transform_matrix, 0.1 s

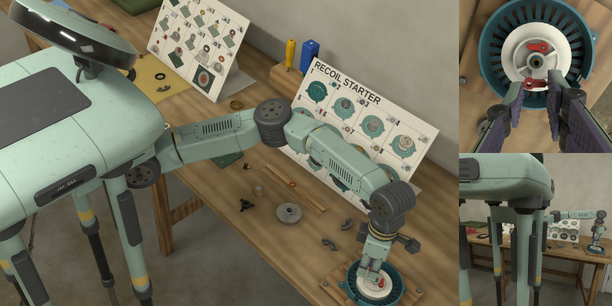R 495 -553 89, 0 0 -100, -90 -44 0, 24. Base. Camera -199 -854 1163, 46 53 -71, 76 -65 0
matrix: 0.443 -0.896 -0.003 0.495 -0.896 -0.443 0.004 -0.553 -0.005 0.001 -1.000 0.089; gripper: 0.024
base: 0.000 0.000 0.000

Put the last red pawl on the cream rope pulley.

matrix: 0.437 -0.899 -0.002 0.496 -0.899 -0.437 0.000 -0.554 -0.001 0.002 -1.000 0.079; gripper: 0.020
